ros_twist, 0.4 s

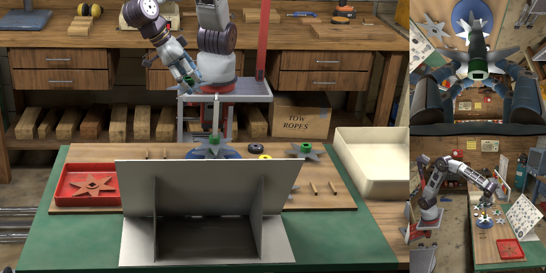R 791 -115 275, 0 59 -81, -100 0 0, 59, tips 18 -37 146, 18 38 146, -18 15 142, -18 -15 142. Base. Camera 2215 -193 844, -88 7 -47, 7 100 3

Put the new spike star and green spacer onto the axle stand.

twist: {linear: {x: 0.040, y: 0.161, z: 0.000}, angular: {x: 0.00, y: 0.00, z: 0.00}}
gripper: {position: 0.044}
thumb: {thumb_x: 0.000, thumb_y: 0.000, thumb_z: 0.000}
index: {index_x: 0.000, index_y: 0.000, index_z: 0.000}
middle: {middle_x: 0.000, middle_y: 0.000, middle_z: 0.000}
ring: {ring_x: 0.000, ring_y: 0.000, ring_z: 0.000}
cmd_vel: {linear: {x: 0.000, y: 0.000}, angular: {z: 0.000}}
